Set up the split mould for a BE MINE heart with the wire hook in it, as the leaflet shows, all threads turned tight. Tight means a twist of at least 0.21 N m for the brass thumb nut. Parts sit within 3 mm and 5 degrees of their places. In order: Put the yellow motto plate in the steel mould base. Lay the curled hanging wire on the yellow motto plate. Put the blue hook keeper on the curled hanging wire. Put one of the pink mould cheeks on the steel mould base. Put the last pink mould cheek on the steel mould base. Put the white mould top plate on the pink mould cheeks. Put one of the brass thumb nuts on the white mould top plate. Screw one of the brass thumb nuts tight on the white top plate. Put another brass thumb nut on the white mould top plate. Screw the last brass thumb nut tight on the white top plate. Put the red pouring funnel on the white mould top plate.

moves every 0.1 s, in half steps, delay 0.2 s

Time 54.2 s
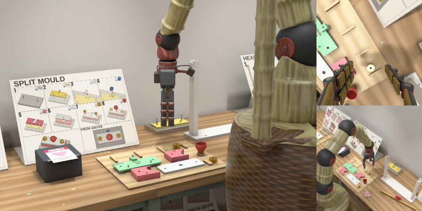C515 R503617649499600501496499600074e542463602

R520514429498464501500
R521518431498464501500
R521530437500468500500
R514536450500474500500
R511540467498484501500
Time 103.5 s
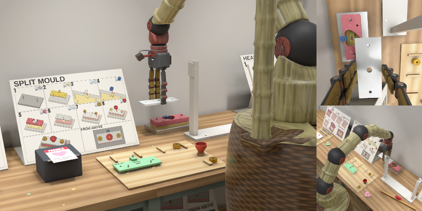C515 R497611704500600499547499412057e540484629

R542550563
R528554537
R515548514
R504534501
R501516498
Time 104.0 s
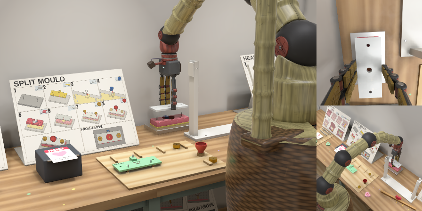C515 R506624720500600499547499412057e543499639

R501504496
hold
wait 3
R499496496
hold
hold
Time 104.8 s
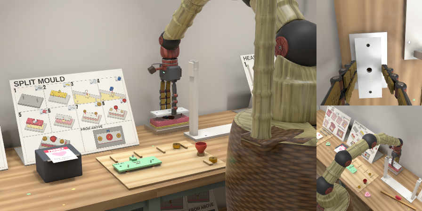C515 R506626720500600500547500412057e543500640

hold
R501498498
R503500497500498500500
R503504497
R502504499
R502506499
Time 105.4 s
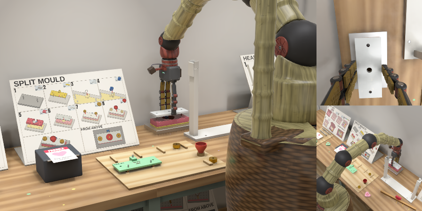C515 R506627719500600500547500412057e543500640

R502504499
R501502498
hold
hold
hold
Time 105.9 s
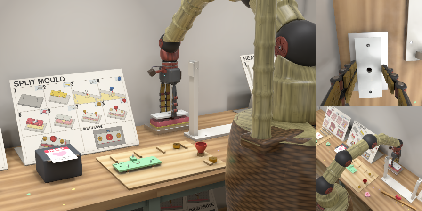C515 R506629719500600500547500412057e543502640

R501496498
R501496496501502502500
R501498496
hold
R501500498
R501506498
R501510498
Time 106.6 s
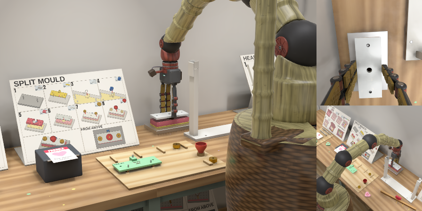C515 R506629719499600500547500412057e543501640

R501512498
R501496498500500500500
hold
hold
hold
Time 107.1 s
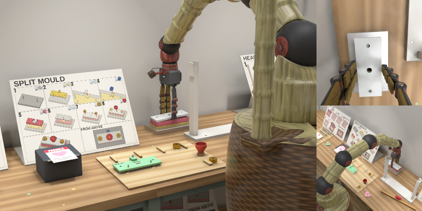C515 R506630719500600500547500412057e542502640

hold
hold
R501490498496500507500
R502486499491498513500
R502486499
hold
